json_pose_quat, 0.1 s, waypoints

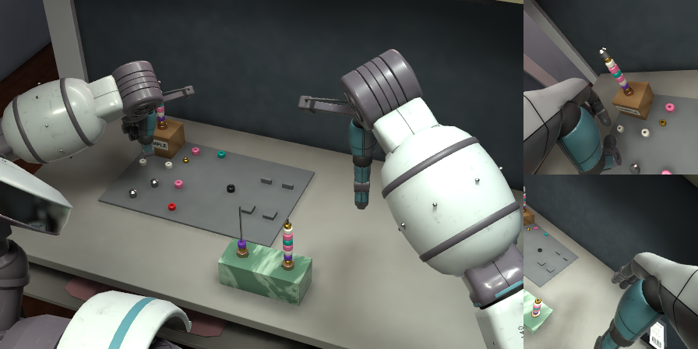R 590 -403 306, 0 0 -100, 100 0 0, 119, tips 21 -14 152, 30 130 154, 6 130 155. L 851 119 79, 1 1 -100, -76 -65 -1, 7, tips 24 -38 133, 26 -78 135, 9 -54 93. Base. Camera -407 -519 1071, 76 22 -61, 26 -96 -3
{"right": {"position": [0.590, -0.403, 0.306], "rotation": [0.001, 0.707, 0.707, 0.000], "gripper": 0.119, "thumb": [0.021, -0.014, 0.152], "index": [0.030, 0.130, 0.154], "middle": [0.006, 0.130, 0.155]}, "left": {"position": [0.851, 0.119, 0.079], "rotation": [0.005, -0.908, 0.420, -0.004], "gripper": 0.007, "thumb": [0.024, -0.038, 0.133], "index": [0.026, -0.078, 0.135], "middle": [0.009, -0.054, 0.093]}, "base": [0.000, 0.000, 0.000]}

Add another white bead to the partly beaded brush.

{"left": {"position": [0.875, 0.148, 0.031], "rotation": [0.010, -0.925, 0.381, -0.003], "middle": [0.009, -0.054, 0.092]}}
